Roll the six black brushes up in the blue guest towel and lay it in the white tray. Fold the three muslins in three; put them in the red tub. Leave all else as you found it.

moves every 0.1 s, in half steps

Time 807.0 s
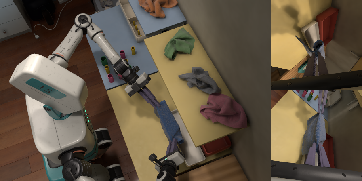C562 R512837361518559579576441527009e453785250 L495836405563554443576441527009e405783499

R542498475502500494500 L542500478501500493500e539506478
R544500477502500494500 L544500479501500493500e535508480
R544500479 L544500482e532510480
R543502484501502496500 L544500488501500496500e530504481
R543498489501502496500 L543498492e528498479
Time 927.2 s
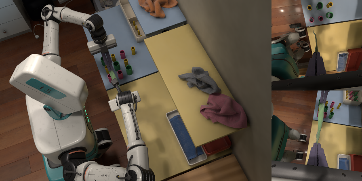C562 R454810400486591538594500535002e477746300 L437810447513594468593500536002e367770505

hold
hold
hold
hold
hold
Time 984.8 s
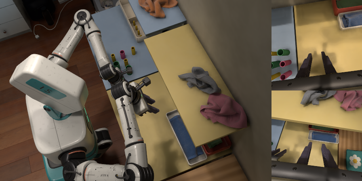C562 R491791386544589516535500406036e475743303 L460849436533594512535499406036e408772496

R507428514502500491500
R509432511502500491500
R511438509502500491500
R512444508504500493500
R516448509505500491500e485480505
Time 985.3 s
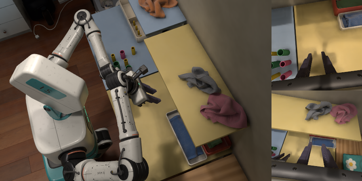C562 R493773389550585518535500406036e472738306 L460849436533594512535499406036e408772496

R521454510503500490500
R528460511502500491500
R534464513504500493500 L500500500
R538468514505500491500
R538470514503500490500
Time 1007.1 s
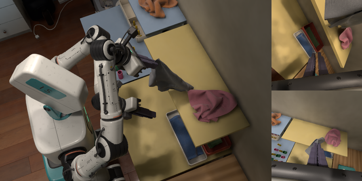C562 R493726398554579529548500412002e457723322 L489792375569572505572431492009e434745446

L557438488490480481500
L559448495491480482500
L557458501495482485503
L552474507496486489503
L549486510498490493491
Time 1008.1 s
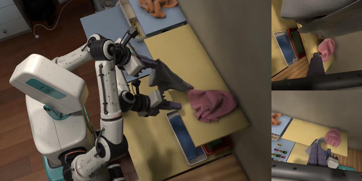C562 R493726398554579529548500412002e457723322 L518779379577562518560421515000e436745435

L540500518500496500500
L537500515
L532500514
L519500508
L506500502498498499500
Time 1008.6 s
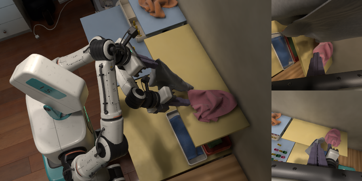C562 R493726398554579529548500412002e457723322 L526779383576562520560421516000e437747434

hold
hold
hold
L508500506
L517500511
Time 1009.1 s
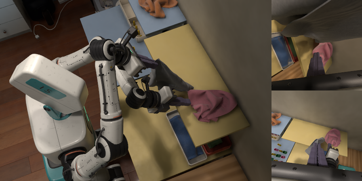C562 R493726398554579529548500412002e457723322 L527779384576562520559421516000e437747434

L522502514
L524502515
L522504514
L521504512
L516508509
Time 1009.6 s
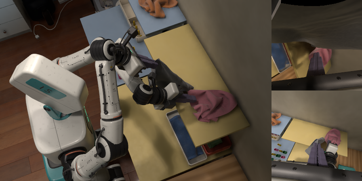C562 R493726398554579529548500412002e457723322 L533780387576562520559421517000e438749434

L512512505
L510520503
L507526504
L503526503
L502520501
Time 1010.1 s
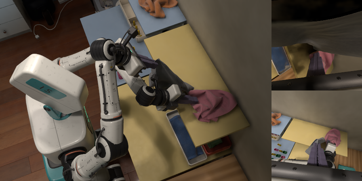C562 R493726398554579529548500412002e457723322 L535786388576562520559421516000e440752435

L500512500
hold
hold
hold
hold
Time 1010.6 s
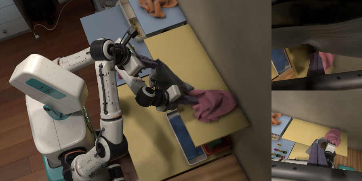C562 R493726398554579529548500412002e457723322 L535786388577561520559421516000e440752436

hold
hold
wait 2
R499498507501498498500
R498498514503494497500
R496496520501492496500
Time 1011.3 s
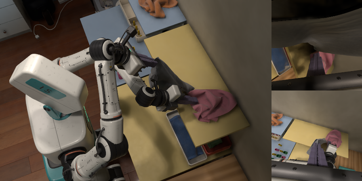C562 R492726399555578531550500413002e457723322 L535786388577561520559421516000e440752436

R496496520503492497500
R495496525504490495500
R495496527505488494500
R494494532505488494500
R493494533504488495500
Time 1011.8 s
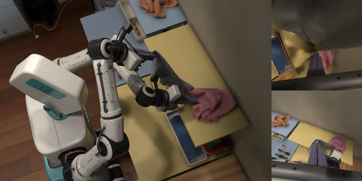C562 R491725407555574539558500419002e458724323 L535786388577561520559421516000e440752436

R491496535502488494500
R492496538505486494500
R492494538505486494500
R490494536505486494500
R489496538505486494500
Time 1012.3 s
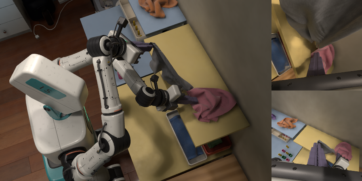C562 R488724417553570548567500426002e458725326 L535786388577561520559421516000e440752436

R490496539505486494500
R492494538507488495500e498498512
R490494536507490495500
R488494532505488497500
R490494531504488495500
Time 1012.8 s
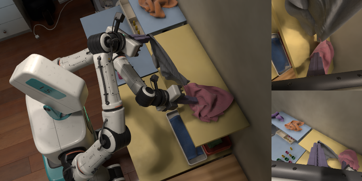C562 R486723426550566556575500434002e459726330 L535786388576561520559421516000e440752436

R492494525504492495500
R495496522504494498500
R497498513
hold
R497498500501498498500
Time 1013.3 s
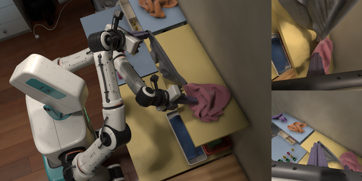C562 R485723430549564559577500436002e459726332 L535786388576561520559421516000e440752436

R497498500
R499498502
hold
hold
hold
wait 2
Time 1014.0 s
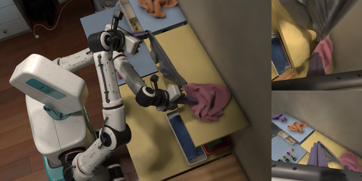C562 R485723430549564559577500436002e459726332 L535786388577561520559421516000e440752436

hold
L501508498
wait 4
R496494502
R493492505
R492490506
R492488506
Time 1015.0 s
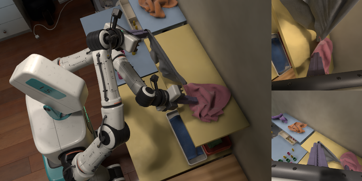C562 R484722430549564559577500436002e458726333 L535786388577561521559421516000e440752436

R492488506
R490488505
R489486507
R489486507 L501510496499502502500
hold
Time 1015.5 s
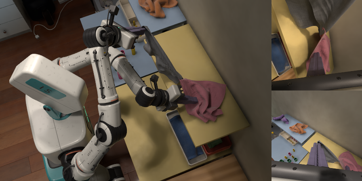C562 R482719432549564559577500436002e455725335 L535786388577561520559421516000e440752436

hold
hold
hold
hold
hold
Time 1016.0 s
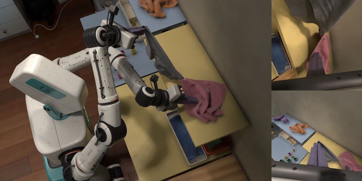C562 R482719432549564559577500436002e455725335 L535786388577561520559421516000e440752436

hold
hold
hold
hold
hold
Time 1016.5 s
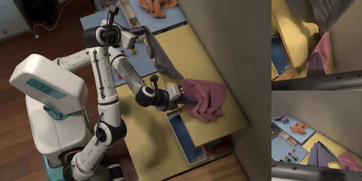C562 R482719432549564559577500436002e455725335 L535786388577561520559421516000e440752436

hold
hold
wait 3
R499496504499502502500
R495492509499504502500
R492492512499506502500
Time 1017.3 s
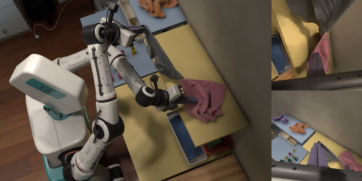C562 R482718433549565558576500435002e453724337 L535786388577561520559421516000e440752436

R494492510499508502500
R495490509499506502500
R494490510499506502500
R494492510499506502500
R492492512497506500500
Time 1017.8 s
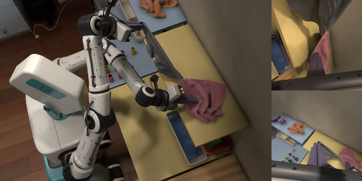C562 R480717435552568552571500430002e446723345 L535786388577561520559421516000e440752436

hold
R496494505
hold
R497496500503498500500
R497496503
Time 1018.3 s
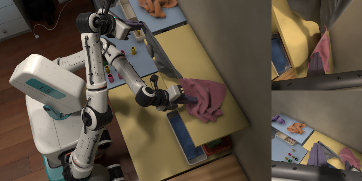C562 R480717436553568551570499428002e444723348 L535786388577561521559421516000e440752436

hold
hold
hold
hold
hold
hold
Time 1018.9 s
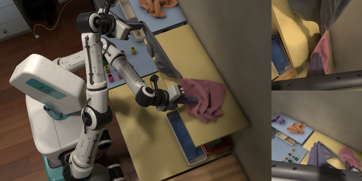C562 R480716436552568551570500428002e444723348 L535786388577561521559421516000e440752436

hold
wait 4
R495494503503496497500
R493490505507494495500
R493488505508494494500
R492488506507494495500
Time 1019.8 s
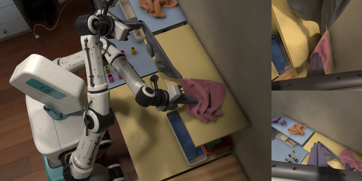C562 R479716436553565554571500430002e445723345 L535786388577561521559421516000e440752436

R491488508507492495500
R492488506508492494500
R495492503505494494500
R496492505505494494500
hold
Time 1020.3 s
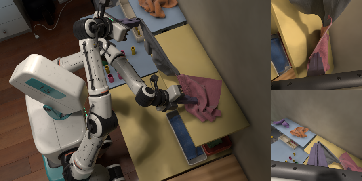C562 R478714437554560559575499433002e448722342 L535786388577561520559421516000e440752436

R499496502503498500500
hold
hold
hold
hold
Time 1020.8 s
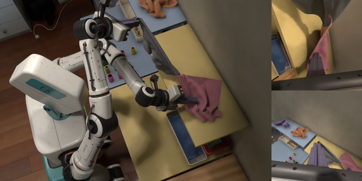C562 R478714437553560559575500433002e448723341 L535786388577561520559421516000e440752436

hold
hold
hold
hold
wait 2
R495494506503496497500
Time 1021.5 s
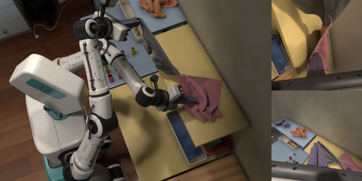C562 R478714437553560559575500433002e448723341 L535786388577561520559421516000e440752436

R492490512504494498500
R490488515504494498500
R490488515505494497500
R488488514507494495500e495492493
R488488514505492497500e494494495
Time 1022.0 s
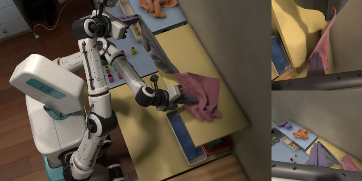C562 R476712440552558563577500436002e448722342 L535786389577561521559421516000e440752436

R488488514504492495500e496498502
R487488515504492495500e499500504
R487486515505494497500e500500503
R491488513505494497500e500500503
R491490513505494497500e500498500
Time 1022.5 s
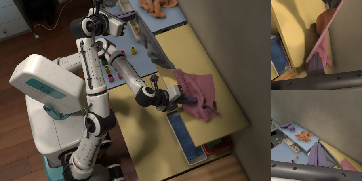C562 R474709443551555567580500440002e447722343 L535786389577561521559421516000e440752436

R490490512504494498500
R492492509
hold
R497494503503496497500
R496494502
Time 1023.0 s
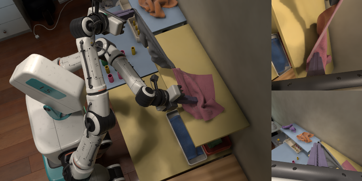C562 R473709445550554568581500441002e446722343 L535786389577561521559421516000e440752436

hold
hold
hold
hold
hold
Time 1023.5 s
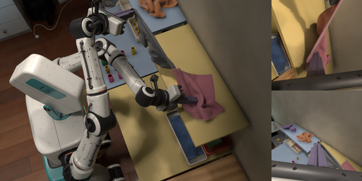C562 R473708445550553568581499441002e447722343 L535786389577561521559421516000e440752436

hold
hold
R506490492504500498500
R518484481505504497500
R525480474505506497500
R530478471507506495500
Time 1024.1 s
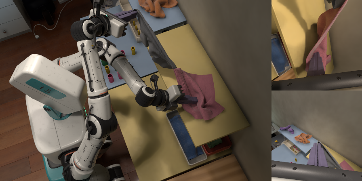C562 R476706441553551568579500439002e448722340 L535786389577561521559421516000e440752436

R534476466507508495500
R539476460507508495500
R542474457508510494500
R547474454508512494500
R551474452508512494500
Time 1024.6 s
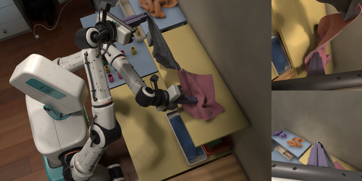C562 R486701432560545566574500433002e452722332 L535786388577561520559421516000e440752436

R553474450506514492500e504496467
R554474449506514492500e503494469
R554474449506514492500
R557476449506514492500
R555476447506516492500
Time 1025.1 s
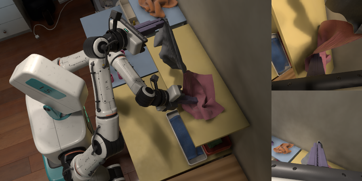C562 R501693417572536560564500423002e454722323 L535786388577561520559420516000e440752436

R555476447505516491500
R554478449504516493500
R553480450505514494500
R550480453506514492500e501500480
R549482458505514491500e499498483
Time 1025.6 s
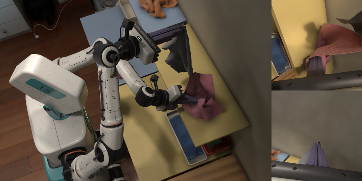C562 R516687403581528551553500415002e456723317 L535786388577561520559420516000e440752436

R544482461504514493500e500500487
R540484463504512493500
R537486466504510493500
R533488470502510494500
R528490476504508495500
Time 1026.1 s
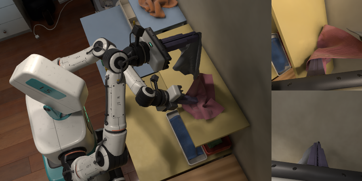C562 R526683394588522542544500410002e457723315 L535786388577561520559420516000e440752436

R516494487503504497500
R506496492
hold
hold
hold
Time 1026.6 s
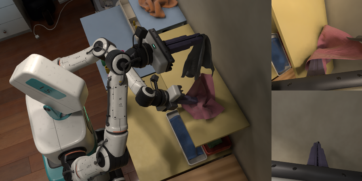C562 R528683392589521541542500409002e458724314 L535786388577561520559420516000e440752436

hold
hold
hold
hold
hold
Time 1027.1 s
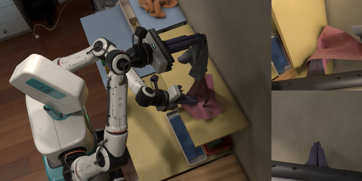C562 R528683392589521541542500409002e458724314 L535786388577561520559420516000e440752436

hold
hold
hold
hold
hold
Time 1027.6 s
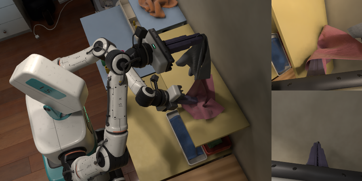C562 R528683392589521541542500409002e458724314 L535786388577561520559420516000e440752436

hold
hold
hold
hold
hold
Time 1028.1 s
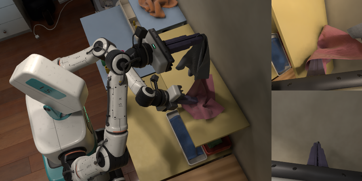C562 R528683392589521541542500409002e458724314 L535786388577561520559420516000e440752436

hold
hold
hold
hold
hold
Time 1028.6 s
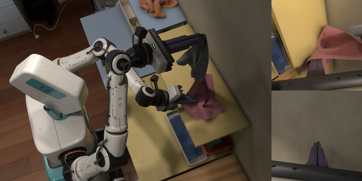C562 R528683392589521541542500409002e458724314 L535786388577561520559420516000e440752436

hold
hold
hold
hold
hold
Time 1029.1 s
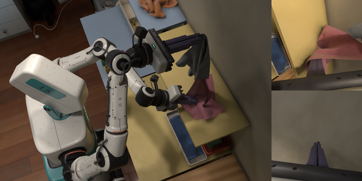C562 R528683392589521541542500409002e458724314 L535786388577561520559420516000e440752436

hold
hold
hold
hold
hold
